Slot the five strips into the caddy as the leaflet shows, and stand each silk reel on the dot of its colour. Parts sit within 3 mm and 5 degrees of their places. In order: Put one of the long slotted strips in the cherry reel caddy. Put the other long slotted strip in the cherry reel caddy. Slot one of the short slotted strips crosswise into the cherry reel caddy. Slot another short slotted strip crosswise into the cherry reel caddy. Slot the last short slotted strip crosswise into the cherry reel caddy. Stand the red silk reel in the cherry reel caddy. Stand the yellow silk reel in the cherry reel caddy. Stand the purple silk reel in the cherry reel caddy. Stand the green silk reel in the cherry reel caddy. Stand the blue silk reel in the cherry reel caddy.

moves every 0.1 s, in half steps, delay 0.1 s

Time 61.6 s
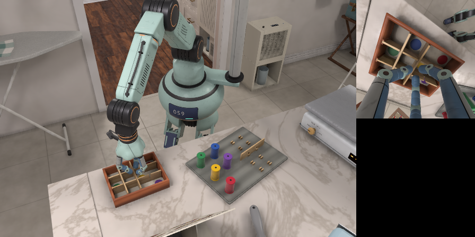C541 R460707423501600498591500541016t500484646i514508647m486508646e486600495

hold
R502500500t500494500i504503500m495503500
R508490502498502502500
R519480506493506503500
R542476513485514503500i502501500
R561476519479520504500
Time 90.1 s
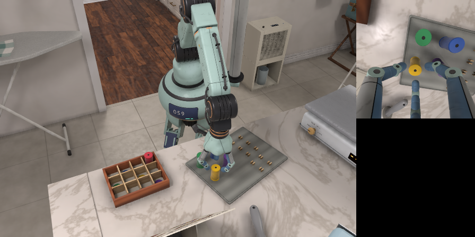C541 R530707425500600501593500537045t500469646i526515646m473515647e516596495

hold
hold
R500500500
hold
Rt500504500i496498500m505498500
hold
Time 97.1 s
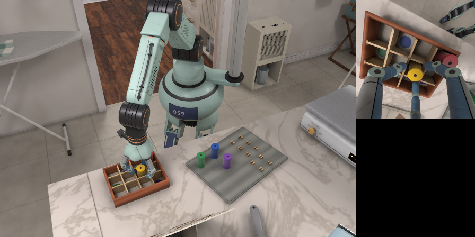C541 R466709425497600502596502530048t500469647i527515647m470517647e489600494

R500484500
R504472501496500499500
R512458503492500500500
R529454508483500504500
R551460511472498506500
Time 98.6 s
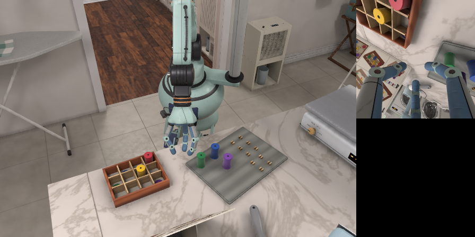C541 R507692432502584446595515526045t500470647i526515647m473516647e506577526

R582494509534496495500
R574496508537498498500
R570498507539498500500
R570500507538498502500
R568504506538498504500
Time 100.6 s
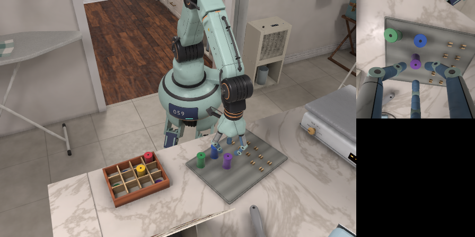C541 R542698438500600500595500533045t500470647i526515647m473516647e518587507

R502556500
R500546500
R500526502
R500510502500500500500
hold
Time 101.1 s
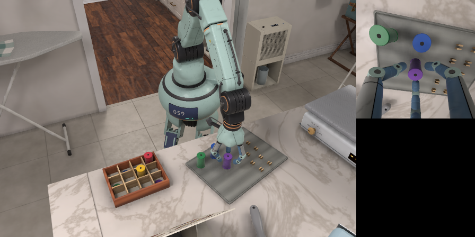C541 R543709438500600500595500533045t500470647i526515647m473516647e520591502

hold
Rt500506500i495497500m505497500
hold
Rt500506500i495497500m505497500
Rt500506500i495497500m506496500
Rt500506500i495497500m505497500
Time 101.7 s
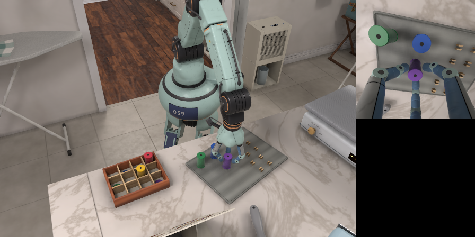C541 R543709438500600500595500533032t500477647i521512647m479513647e520591501

Rt500506500i495497500m506496500
Rt500502499i498499499m503498498
Rt500509495i489494494m513492493
Rt500517491i479488487m522487486
Rt500523488i473485483m528483482
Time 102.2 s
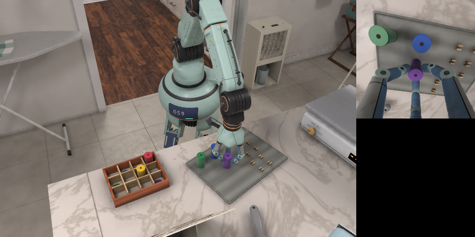C541 R543709438500600500595500533027t500479647i518510647m481512647e520591501

R500498500
R500488500t500516493i481490490m520487489
R498474498498500500500m519487489
R485462495491500496500
R469458493481500494500
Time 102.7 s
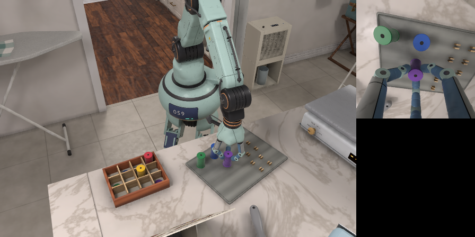C541 R541704437501600497595500533026t500479646i518510646m482512647e518589505

R453462492471500492500
R443472488465502491500
R441480487462502494500
R441484487462500496500t500517492i480490489m520486488
R443488488462500498500
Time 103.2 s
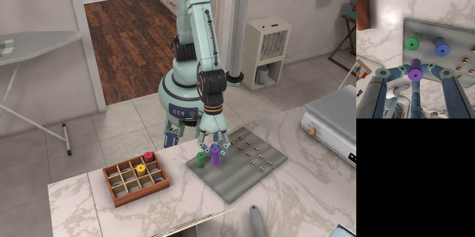C541 R527696433508594466595504532026t500479646i518510646m482512647e510580519

R440490485463502500500
R427490480470504506500t500519491i478488487m523484486
R411488475481506510500t500521489i475487485m525483484
R412490473504504511500t500522489i474486484m526482483
R418492472525502509500
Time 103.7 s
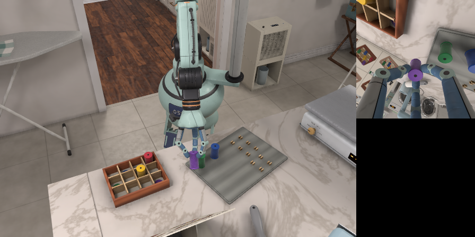C541 R506693427502586448595515528025t500480646i517510646m482511647e505579522

R427496476535502508500
R437496478538502506500
R441498479538502504500
R443502480539502500500
R447508479537502498500
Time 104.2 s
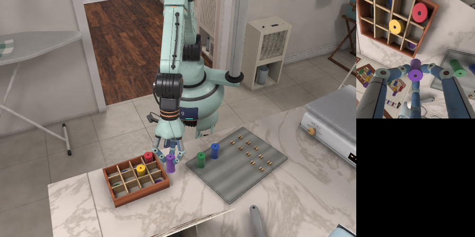C541 R488693422498598481595508530025t500480646i517510646m481511647e500587508

R453510482531500496500
R466514487523500499500
R481514494515500499500t500517492i481490490m520486488
R492514498t500516493i482491491m519486489
R498512500502500500500
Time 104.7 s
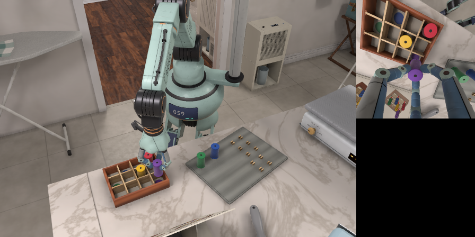C541 R480696420500600500595500531025t500479646i517510646m481511647e495596497

hold
R500504500
hold
hold
hold
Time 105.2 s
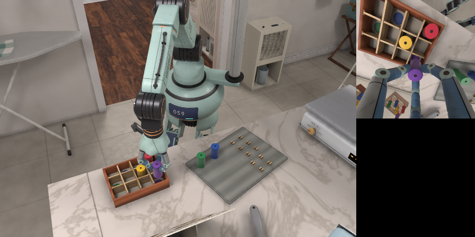C541 R480698420500600500595500531026t500479647i517510646m481511647e495597496

R502510500500500502500
R502520500497500503500
R502532498
R502540500
R500540500
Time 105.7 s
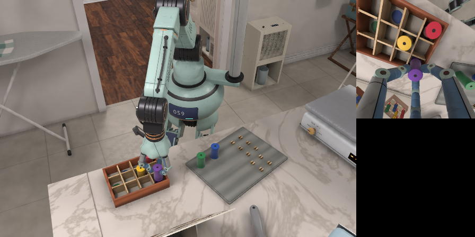C541 R481704420498600499595502531026t500479647i517510646m481511647e495598494

R500530500
R500522500
R500512500
R500506500
Rt500518491i481489489m520485488
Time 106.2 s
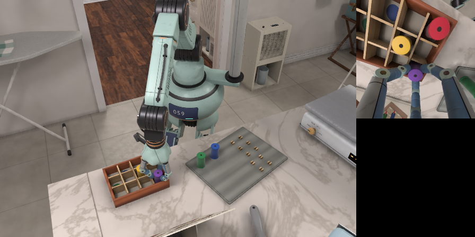C541 R481709420498600499595502531026t500479646i517510646m481511647e495600492

Rt500520490i479488487m522483486
Rt500522489i476486485m525482484
Rt500517492i481489489m520486488
Rt500506498i493496497m507495497
Rt500499500i501501500m499501500
Rt500497500i503502500m497502500
Rt500495500i504502500m496502500
Rt500491500i508505500m493504500
Rm492504500
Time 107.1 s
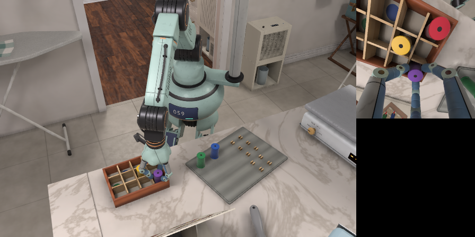C541 R481710420498600499595502531033t500475647i521512646m479513646e495600492

Rt500496500i505503500m492504500
hold
hold
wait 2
R500498500m500500501
hold
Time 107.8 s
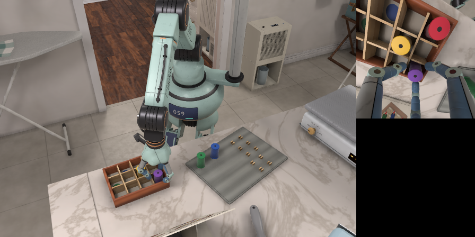C541 R481710420498600499595502531048t500469647i527515646m471517646e495600492

R500496500m502499500
R500488500m503498500
R502478500
R507462504496500501500m502499500
R514448509487500501500
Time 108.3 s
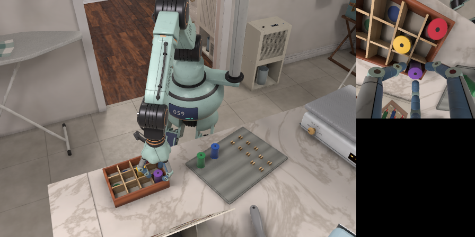C541 R481706420498600498595502531046t500469647i527515646m473515647e496597495

R532450521477500501500
R549458531469500502500
R560468535464500498500
R566476537466500497500
R573480540483500494500
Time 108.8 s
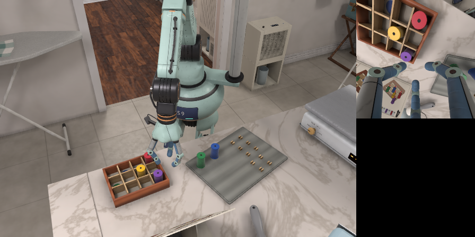C541 R491695425498597476595510530045t500469647i527515646m474515647e501585511

R579482541504500493500
R574488534522500494500
R566496528533500497500
R556504524535500499500
R550510523533500501500
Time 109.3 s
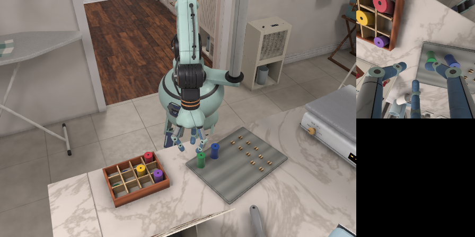C541 R512691436501599484595504530045t500469647i527515646m474515647e507581517

R535514516524500501500
R519518508516500501500
R507516504
R502512500
hold
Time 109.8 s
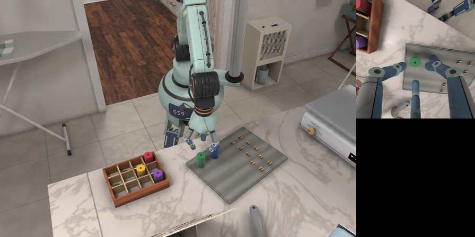C541 R519695439500600500596500530045t500469647i527515646m474515647e509584511

R500504500
hold
hold
hold
R498514500
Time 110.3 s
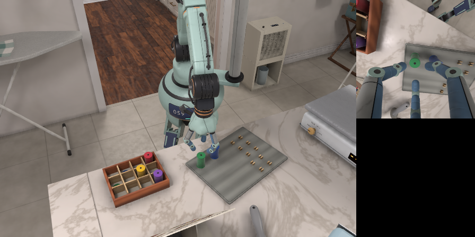C541 R519696439500600500595500530045t500469647i527515646m474515647e509584511

R498532500
R498548500
R498554500
R498544500
R500526502
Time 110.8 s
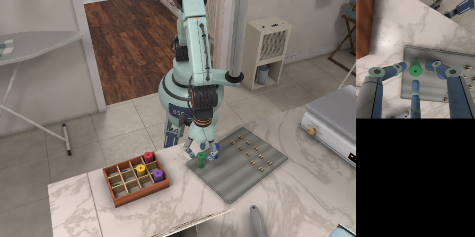C541 R519707439500600500595500530045t500469647i527515646m474515647e510588505

R500512502
hold
hold
Rt500505500i496498501m505497500
hold
Rt500505500i496498500m505497500
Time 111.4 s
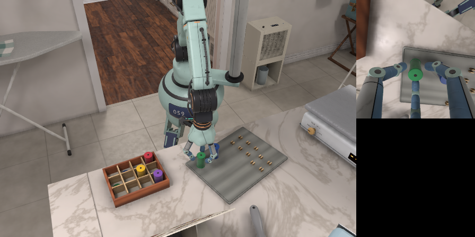C541 R518709439500600500595500530041t500472647i526515647m476514647e510589504

Rt500505500i495497500m505497500
Rt500505500i495497500m505497500
Rt500505500i495497500m505497500
Ri495497500m505497500
Rt500505498i493496497m507496497
Rt500513494i483490491m517490491
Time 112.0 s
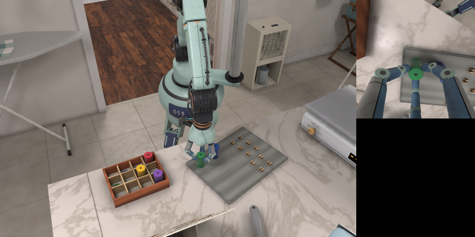C541 R518709439500600500595500530028t500478647i520511648m482511648e510589504

Rt500521489i475485484m525485483
R500498500t500522489i474485483m527485482
R500488500t500521489
R498474500m525486483
R484458497492500498500
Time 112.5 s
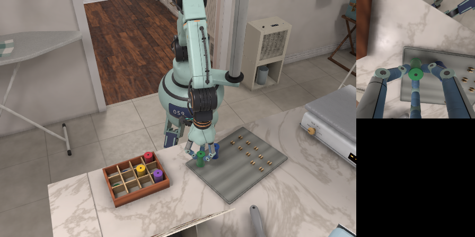C541 R518706439500600500595500530025t500480646i518511647m483510646e510588506

R469446491482498498500
R452452488471496500500
R440462483465496501500
R434472482465496503500
R434480484464496507500
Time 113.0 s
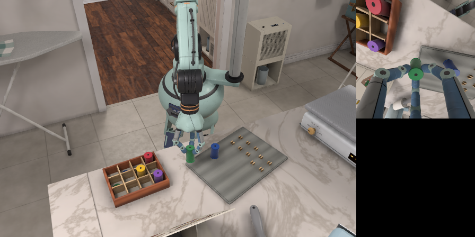C541 R507695436501597477595507532025t500480646i518511647m483510646e506581517

R438486485463498510500
R438486483465498513500
R431488479466498515500
R421490477472498516500
R410492473488496516500
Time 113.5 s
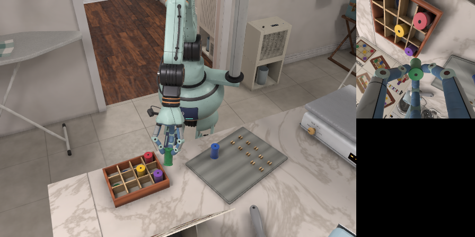C541 R488691429492584447592527529025t500480646i518511647m483510646e502578525

R402492469507496514500
R407494468523498509500
R420498471532498503500
R430500475537498498500
R434502476536498495500
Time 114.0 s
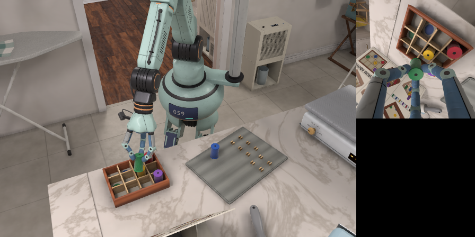C541 R463689421488592464589526538025t500480646i518511647m483510646e494584513

R436506476534496493500i475484483
R436510476537496491500
R441516477533496489500
R451522479529496490500
R466524487520498492500
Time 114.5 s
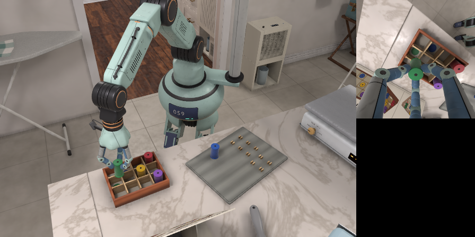C541 R448692417497600492589507546025t500479646i519511646m483510646e484598498

R483522492511498494500
R492516498
R498512500502500500500
R500508500
R500504500
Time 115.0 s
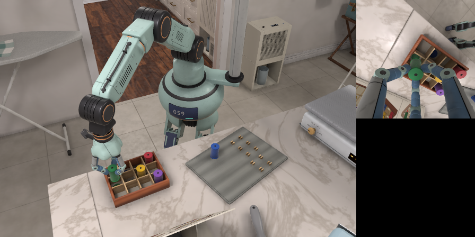C541 R444698415500600500588500547025t500479646i519511646m483510646e479608490

hold
R500500500
hold
hold
R502508498500500502500
R502518498501500504500
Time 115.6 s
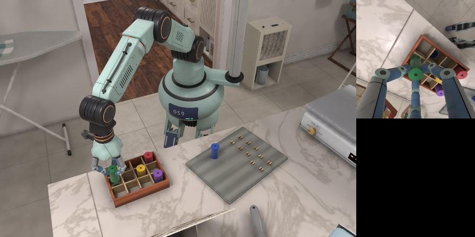C541 R444698415500600500588500547025t500479646i519511646m483510646e479608490

R502530500501500504500
R502538500
R500538500
R500530500
R500522500
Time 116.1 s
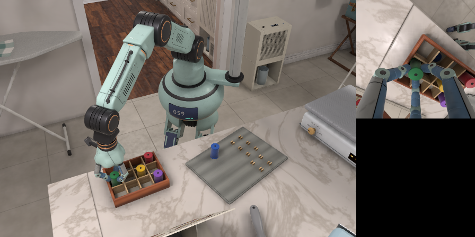C541 R445707415498600501588502547025t500479646i519511646m483510646e479611488

R500512500
R500506500
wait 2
Rt500516492i480487488m519488489
Rt500505498i493495497m507496497
Rt500499500i501501500m499501500
Rt500497500i502502500m497502500
Rt500496500i504503500m496502500
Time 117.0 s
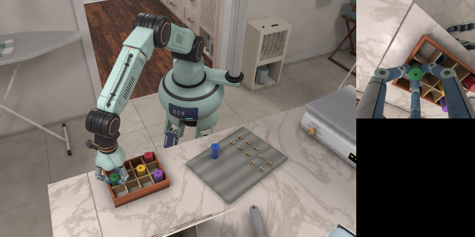C541 R445709415498600500588502547027t500478647i520511647m482510646e479612488

Rt500491500i507504500m491505500
Rt500493500m493504500
Rt500496500i503502500
hold
hold
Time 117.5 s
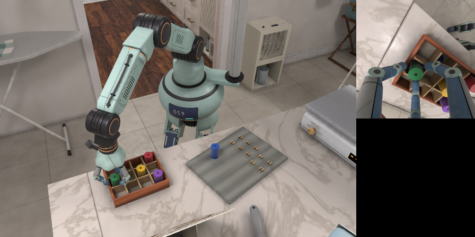C541 R445709415498600500588502547045t500469647i527515647m474515646e479612488

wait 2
R500498500
hold
R500496500
R500488500
R502476500
R511464504495500503500
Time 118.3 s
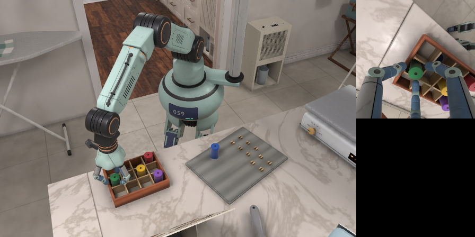C541 R445707415498600500588502547045t500469647i527515647m473515646e479611488

R524454511487500505500
R546458522478498508500
R567466531469498510500
R578476535465498509500
R580482536463498509500
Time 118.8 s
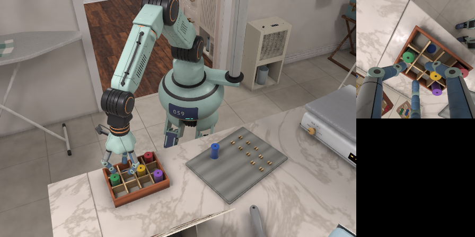C541 R456697420491598481587517546045t500469647i527515647m473515646e490591505

R580488538464496507500
R580490538465496503500
R584490538467496499500
R592490540470494498500
R596492539483494492500
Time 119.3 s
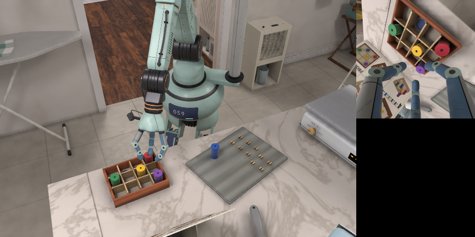C541 R479693429489586449585535540045t500469647i527515647m473515646e500578523

R600492538501494488500
R597494533517494487500
R594494528529494488500
R591496515537496490500
R587498504539496492500
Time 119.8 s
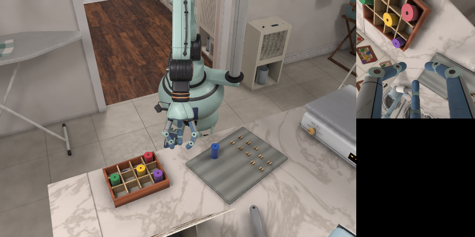C541 R505691439499590457585523547045t500469647i527515647m473515646e505576529

R583500512540496494500
R582502526539496498500
R576504537536498502500
R565508539532498503500
R547514528524498501500
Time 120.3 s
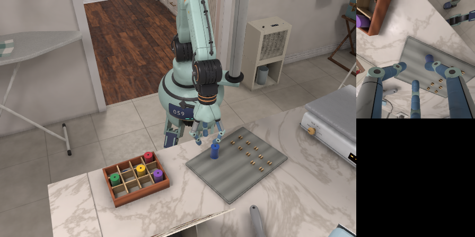C541 R527692446501599490584505553045t500469647i526515647m473515646e511579521

R529516518516498501500
R512514509510500500500
R503510503
R500508500
hold
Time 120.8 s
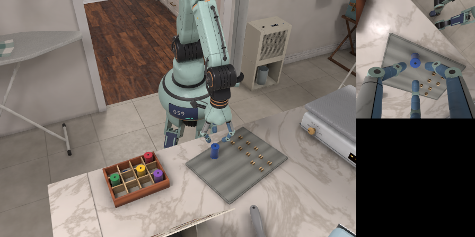C541 R532696450500600500584500554045t500469647i526515647m473515646e513581517

R498502500
hold
hold
hold
R500514500
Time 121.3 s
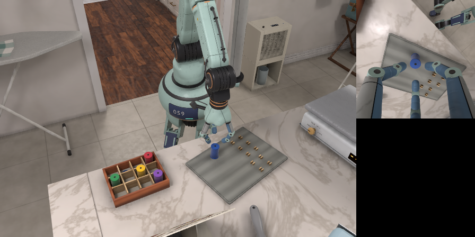C541 R532696450500600500584500554045t500469647i526515647m473515646e513581517

R500532500
R500548500
R500556500
R500544500
R500526500
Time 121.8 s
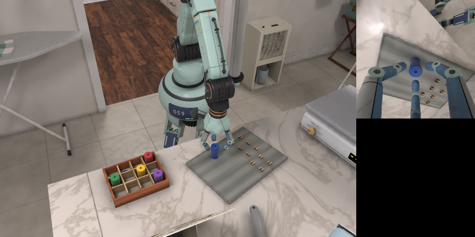C541 R532708450500600501584499554045t500469647i526515647m473515646e514585510

R500510500
hold
hold
Rt500505500i495497500m504498500
hold
Rt500505500i495497500m504498500
